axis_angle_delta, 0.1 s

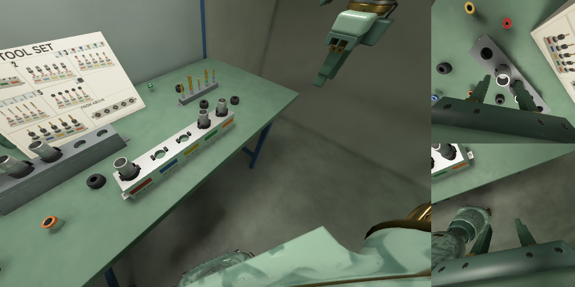R 433 -388 251, 0 0 -100, 36 -93 0, 49. L 535 404 146, 0 0 -100, 88 -47 0, 53. Base. Camera 193 -24 422, 59 -20 -78, -32 -95 0

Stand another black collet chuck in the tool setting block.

right position: 0.0 0.0 0.0
left position: 0.0 0.0 -2.3; rotation: 0.24 0.97 -0.04 0.2
base: 0.0 0.0 0.0
